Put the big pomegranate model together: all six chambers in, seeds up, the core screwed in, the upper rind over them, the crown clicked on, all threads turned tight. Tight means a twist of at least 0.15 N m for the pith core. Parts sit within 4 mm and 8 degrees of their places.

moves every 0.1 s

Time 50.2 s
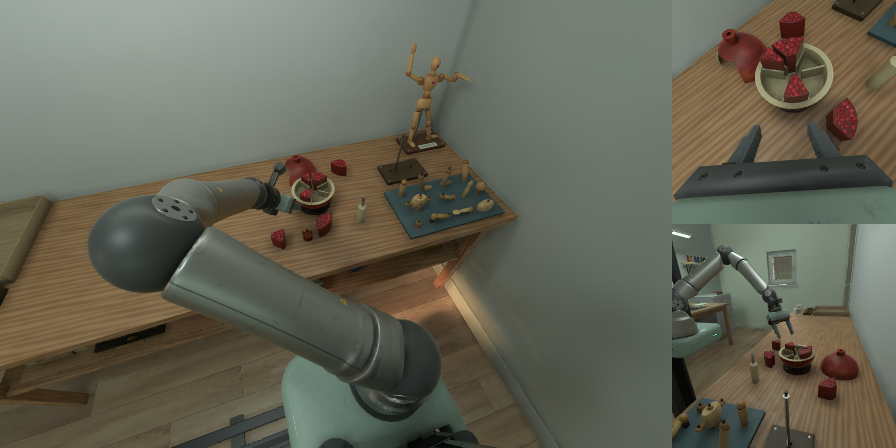C553 R462658390520578559592505462065e454556285

R488507466505484498500
R488508467506484498500
R488510468506484497500
R488512470506485496500
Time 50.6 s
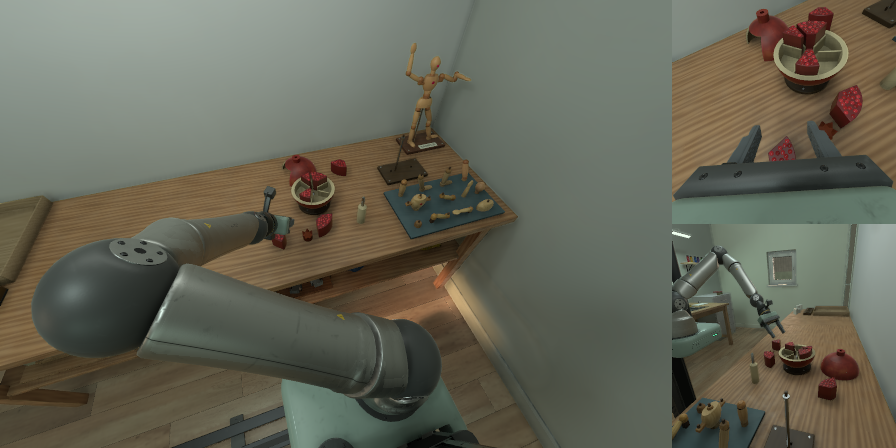C553 R456662375507572569599503487065e452556270

R491514478506487497500
R494515487505491498500
R497512495503495499500
R499506499
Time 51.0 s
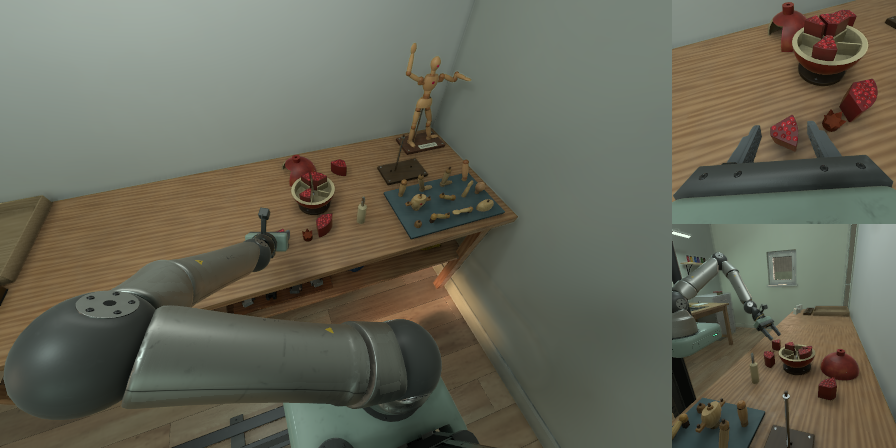C553 R453668368499567574600500502065e448563262

R501502501
hold
hold
hold
R500502501
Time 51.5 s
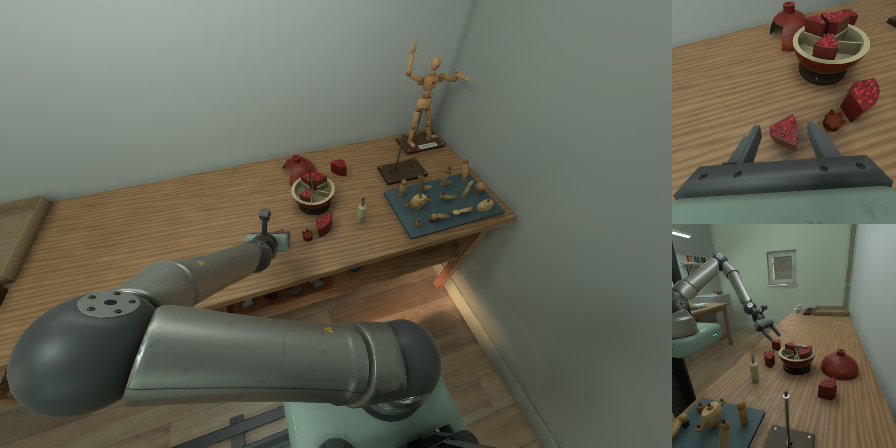C553 R453668368498567574600500502065e448563263

R500504501
R500505502
R499505502
R499505502
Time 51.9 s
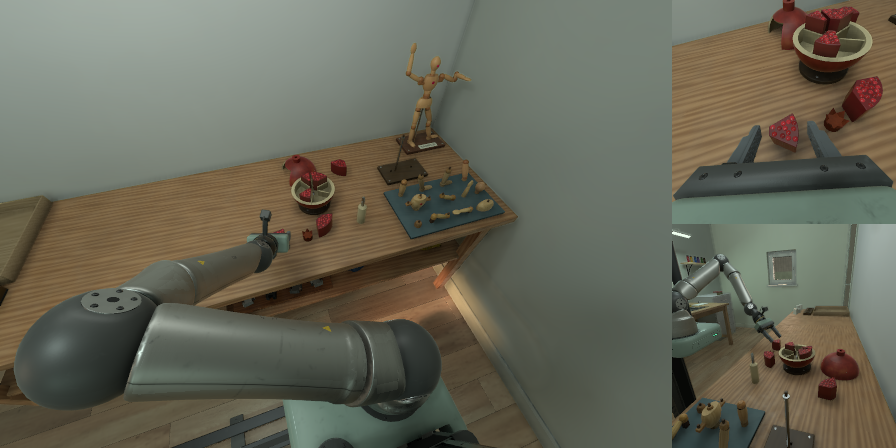C553 R453670369499567574600500502065e446565264

R500505501
R500505502
R500505502500500499500
R500506502
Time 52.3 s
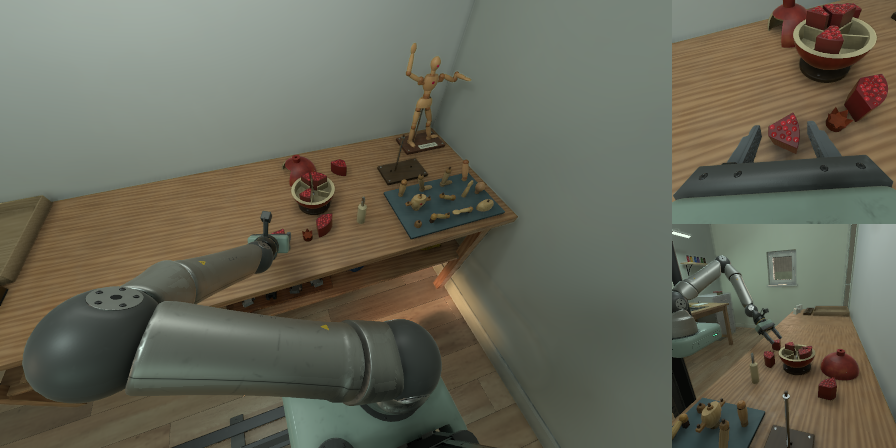C553 R453672370499567574600500502065e445567265

R500506501
R500505501
R500503501
hold
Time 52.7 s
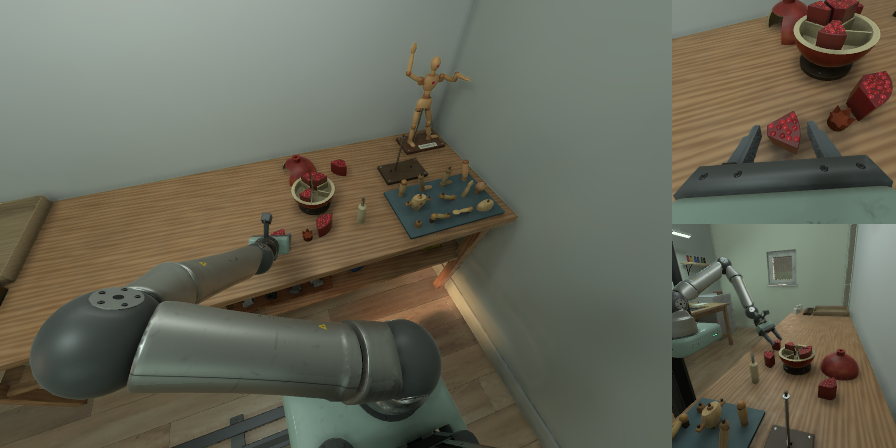C553 R453675371499567574600499502065e444569266

hold
R500500500500500500460
R500500500500500500460
R500500500500500500460
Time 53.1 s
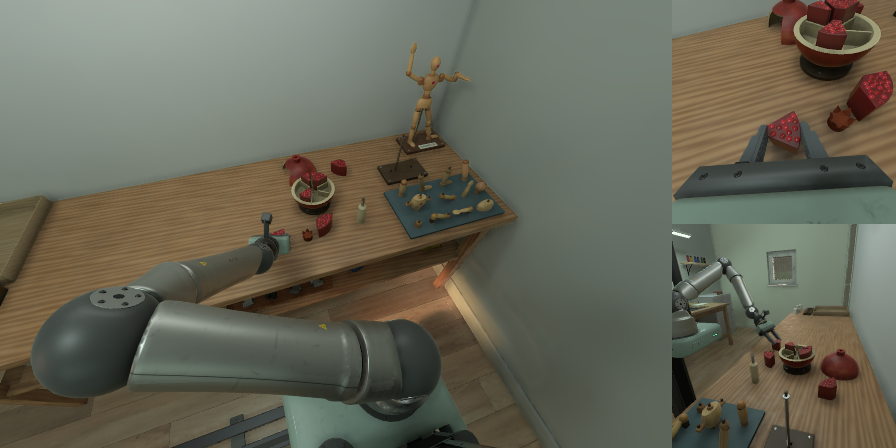C553 R453675371499567574600499502044e444569266

R500500500500500500490
R500500500500500500490
R500500500500500500490
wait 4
R500497500
R500493500
R501482501500499500500
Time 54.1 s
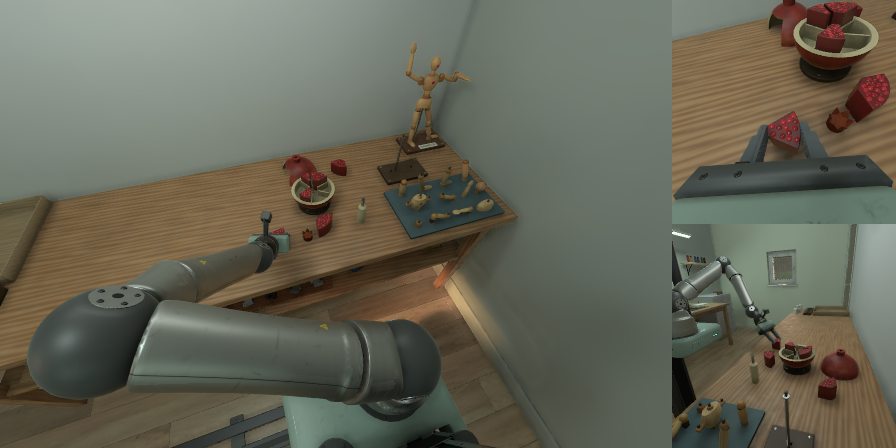C553 R453672371499567574600499502044e445568266

R503471504500498500500
R509463511500498500500
R514460519500497500500
R520464526500497500500
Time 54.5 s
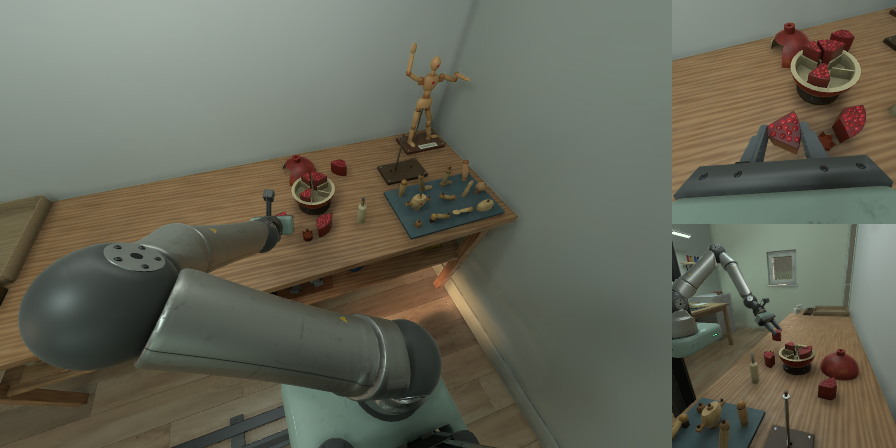C553 R458656377496567574600499506044e455553270

R524470532500497500500
R527477536500497500500
R529482538500497501500
R529487539500497501500
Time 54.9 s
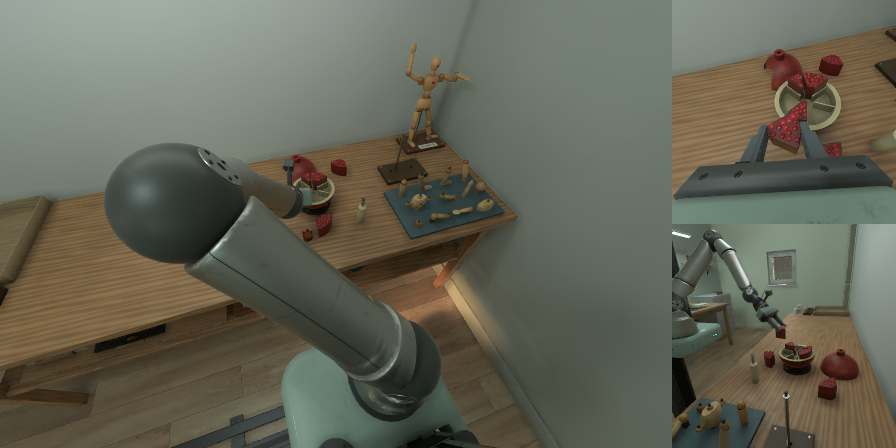C553 R470646393492567574599500511044e469541286

R531491539500497500500
R531495539500497500500
R530498539500497500500e526499539
R528501536500497500500e523503536
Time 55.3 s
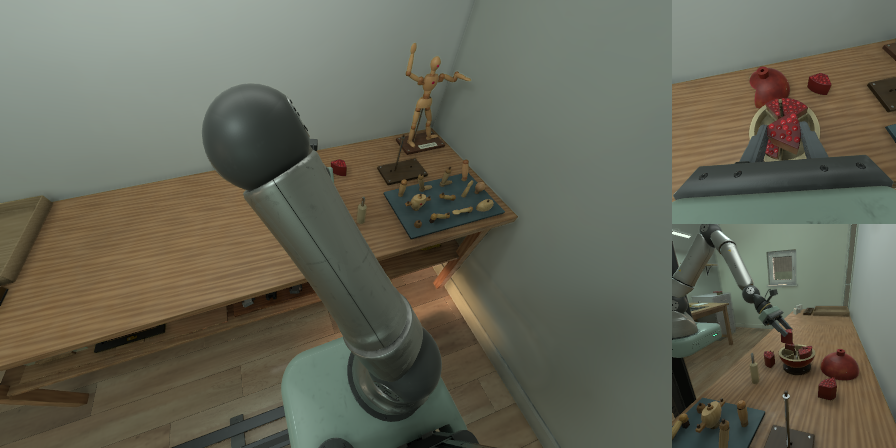C553 R484645411489567573599500515044e482538305

R525505531e521505532
R519508523501499500500
R511510515501498500500
R504507506500499500500
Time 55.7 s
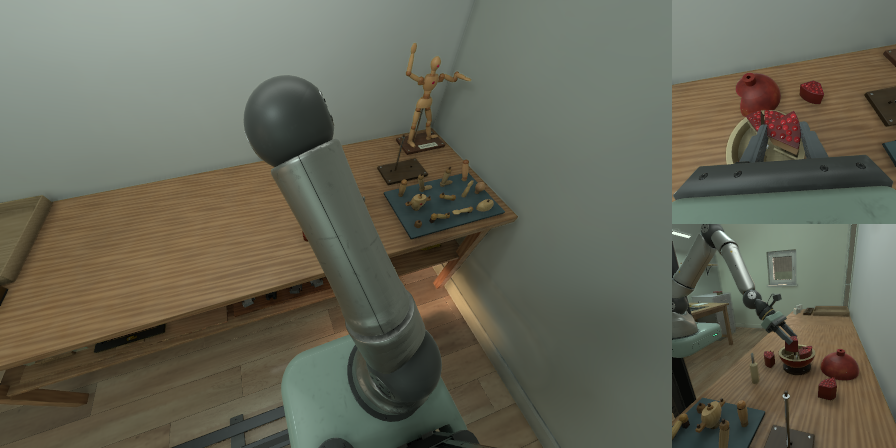C553 R491648420487567573598500518044e488541317

R502504502
R500502500
hold
hold
hold
